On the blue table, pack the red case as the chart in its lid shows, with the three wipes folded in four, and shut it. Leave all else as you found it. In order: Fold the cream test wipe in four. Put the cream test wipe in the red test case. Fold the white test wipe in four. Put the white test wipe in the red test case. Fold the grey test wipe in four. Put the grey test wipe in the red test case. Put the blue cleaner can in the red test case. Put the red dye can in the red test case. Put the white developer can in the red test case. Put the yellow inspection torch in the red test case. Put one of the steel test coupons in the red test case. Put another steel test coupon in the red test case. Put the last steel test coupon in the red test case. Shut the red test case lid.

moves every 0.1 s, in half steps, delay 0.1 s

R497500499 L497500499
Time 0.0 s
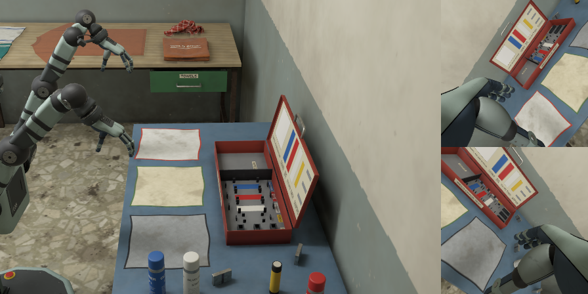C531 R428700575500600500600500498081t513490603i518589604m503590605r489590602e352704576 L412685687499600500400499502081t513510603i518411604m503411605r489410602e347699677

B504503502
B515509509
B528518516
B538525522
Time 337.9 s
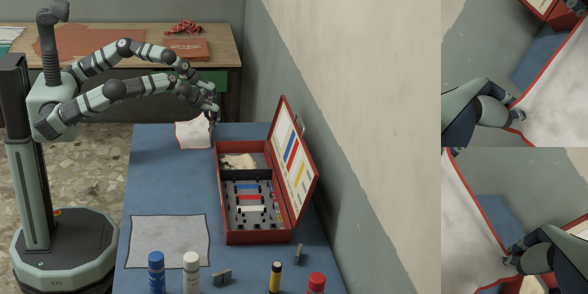C531 R499755724517599502595483525000t512537604i519541605m504539606r490538602e408703680 L495756770516599502402516509000t510465604i518459605m502461606r489462602e399705800

R479496498501500488500 L485496500501500488500
R477496498501500488500 L478496501499500489500
R471496496501500488500 L475494498499500489500
R470494496502500490500e492496473 L472492497502500490500
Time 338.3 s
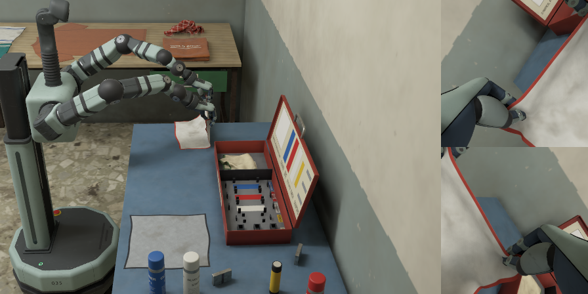C531 R496755724525597502594476525000t512537604i519541605m504539606r490538602e406700675 L493756770525597502403524509000t510465604i518459605m502461606r489462602e397703806

R471494498500500491500e494498477 L471494498502500490500
R472494497500500491500 L469494499500500491500
R472494497501500493500 L469494499499500494500
R475494498500500496500 L471494498499500494500
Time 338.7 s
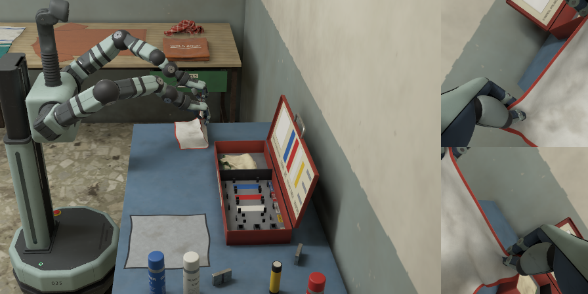C531 R490754723532595503592468525000t512537604i519541605m504538606r490538602e403698669 L487754770532595503406532509000t510465604i518459605m502461606r489462602e393700811

R486496498500500496500 L481496498500500496500
hold
hold
hold
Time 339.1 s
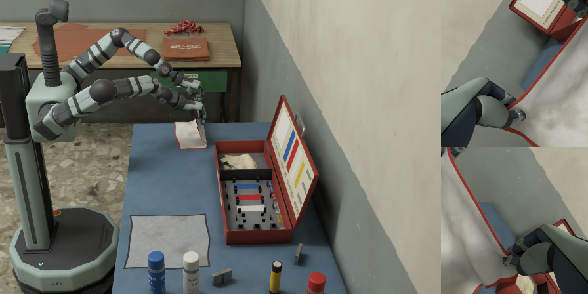C531 R487753723535594503591465525000t512536604i519541605m504538606r490538602e401697666 L483754769535594503407535509000t510465604i518459605m502461606r489462602e391699813

hold
hold
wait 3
R496500500 L496500502
R493502499499500498500 L492504502501500497500
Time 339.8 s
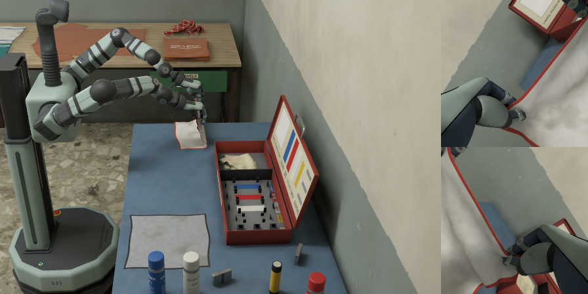C531 R487753723535594503591466525000t512536604i519541605m504538606r490538602e401697666 L483754769535594503407534509000t510465604i518459605m502461606r489462602e392699813

R490504498500500496500 L489506501
R490504498 L488506499500500496500
R490506498501500497500 L488504499
R490506498500498496500 L487504500500500496500
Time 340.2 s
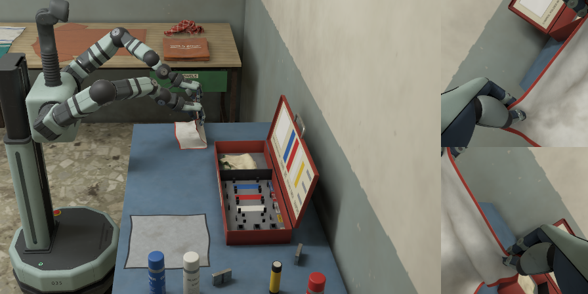C531 R486754723536593503590464525000t512536604i519541605m504538606r490538602e401697665 L482755769537593503407536509000t510465604i518459605m502461606r489462602e391699814

R490506498500498496500 L487506501500498496500
R490504498500500496500 L489506501501498497500
R491506500 L489506501501500497500
R491506500501500497500 L489506501500500496500
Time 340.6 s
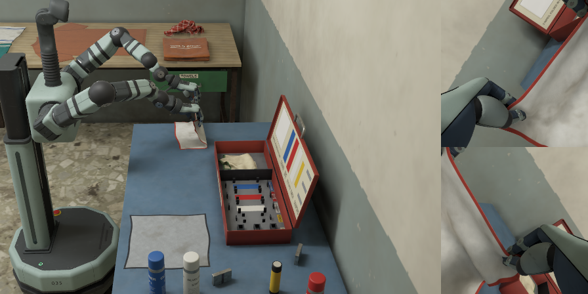C531 R484756723539592503589461525000t512536604i519541605m504538606r490538602e401697664 L480757769539592504408539509000t510465604i518459605m502461606r489462602e391699815

R490506498500498496500 L489506501
R490506498500498496500 L488506499501500497500
R490506498500500496500 L488506499502498495500
R490506498 L489506501e504510505
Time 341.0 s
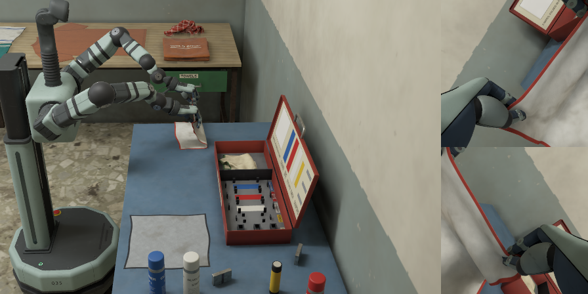C531 R483757722542591504587459526000t512536604i519541605m504538606r490538602e401698663 L478758769541591504409541509000t510465604i518459605m502461606r489462602e390699816

R491506500501500497500 L489508501501500497500e505510506
R491506500500498496500 L489508501500500496500
R490506498500498496500 L489506501500500496500
R490506498500500496500 L489506501
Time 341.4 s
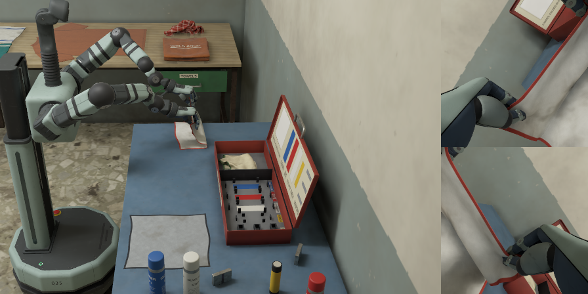C531 R481759722544590504586456526000t512536604i519541605m504538606r490538602e401698662 L476760769544590505410544508000t510465604i518459605m502461606r489462602e391700817

R493506499500500496500 L489506501501500497500
R491508500 L489508501500498496500
R490506498501500497500 L491508500500498496500
R492506497500500496500 L488506499501500497500
